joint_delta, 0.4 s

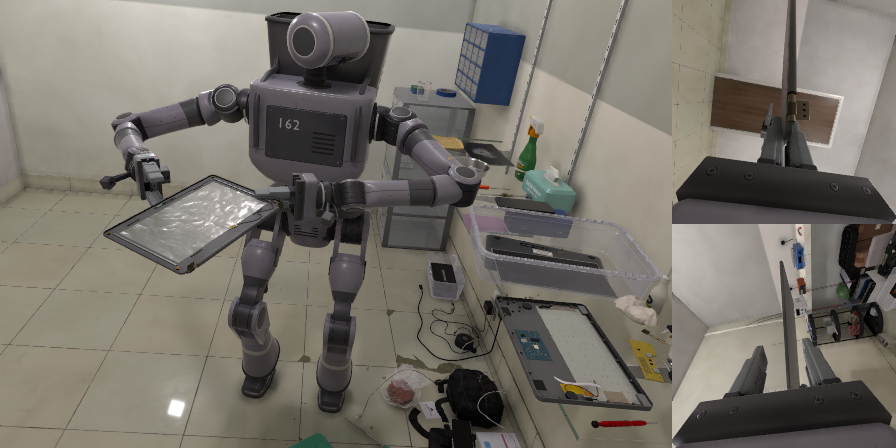R joints 36 68 -43 113 -32 1 16, 542 -240 170, 79 61 4, 2 4 -100, 50. L joints 74 39 -84 106 -51 0 38, 507 -20 175, 41 -91 0, 0 0 100, 10. Torso joints 322. Camera 1502 262 645, -89 -10 -45, -16 98 9

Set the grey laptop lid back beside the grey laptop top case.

R371519629528510525483500 L578526397517550376484490
